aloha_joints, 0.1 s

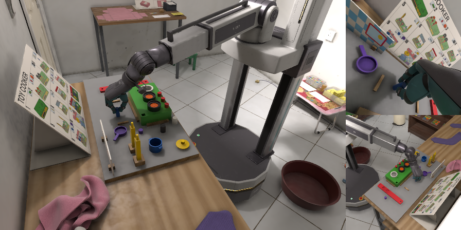R joints -2 81 168 -27 -53 33, 786 -30 896, -6 -13 -99, 92 -39 0, 8, tips 16 35 122, 23 60 122, 6 57 123, -8 29 64, -17 31 56. Torso joints 695. Base. Camera 1079 712 1473, -49 -62 -61, -81 59 4
[-0.040, 1.419, 0.168, -0.469, -0.917, 0.581, 0.09, 0.016, 0.035, 0.122, 0.023, 0.060, 0.122, 0.006, 0.057, 0.123, -0.008, 0.029, 0.064, -0.017, 0.031, 0.056, 0.695, 0.000, 0.000, 0.000]

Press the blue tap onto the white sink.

[-0.041, 1.412, 0.168, -0.471, -0.912, 0.585, 0.00, 0.014, 0.045, 0.119, 0.022, 0.058, 0.122, 0.005, 0.047, 0.119, -0.008, 0.029, 0.063, -0.016, 0.031, 0.057, 0.695, 0.000, 0.000, 0.000]
